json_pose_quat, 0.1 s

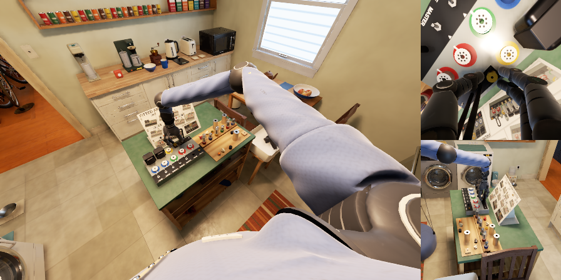R 836 38 931, 0 0 -100, 46 89 0, 28, tips 0 -26 177, 15 24 178, -15 24 178. Base. Head -17 49. Camera 150 -12 1717, 62 -20 -76, -29 -96 1
{"arm": {"position": [0.836, 0.038, 0.931], "rotation": [0.003, -0.236, -0.972, -0.002], "gripper": 0.028, "thumb": [0.000, -0.026, 0.177], "index": [0.015, 0.024, 0.178], "middle": [-0.015, 0.024, 0.178]}, "base": [0.000, 0.000, 0.000], "head": [-0.294, 0.847]}

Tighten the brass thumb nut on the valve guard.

{"arm": {"position": [0.837, 0.038, 0.929], "rotation": [0.003, -0.111, -0.994, -0.001], "thumb": [0.000, -0.025, 0.177], "index": [0.015, 0.025, 0.178]}}
